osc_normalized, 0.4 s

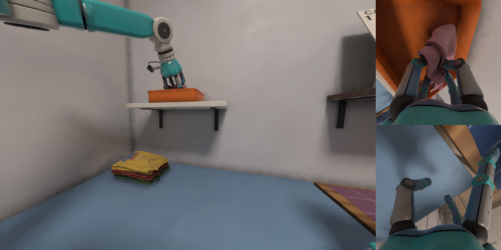R 370 -249 892, 1 1 -100, -100 2 -1, 41, tips 0 -27 123, 92 0 112, 0 27 123, -96 0 108. L 682 235 1186, 61 -4 -79, 59 68 43, 9, tips 0 10 122, 15 0 124, 0 -12 123, -12 0 122. Base. Head 17 6. Camera 165 27 1093, 95 29 -10, 30 -96 0

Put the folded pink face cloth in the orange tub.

[0.000, 0.000, 0.000, 0.000, 0.000, 0.000, 0.36, 0.000, 0.000, 0.000, 0.000, 0.000, 0.000, 0.000, 0.000, 0.000, 0.000, 0.000, 0.000, -0.030, -0.001, -0.072, 0.003, 0.038, -0.015, 1.00, 0.000, 0.000, 0.000, 0.000, 0.000, 0.000, 0.000, 0.000, 0.000, 0.000, 0.000, 0.000, 0.000, 0.000, 0.000, 0.000, 0.000]
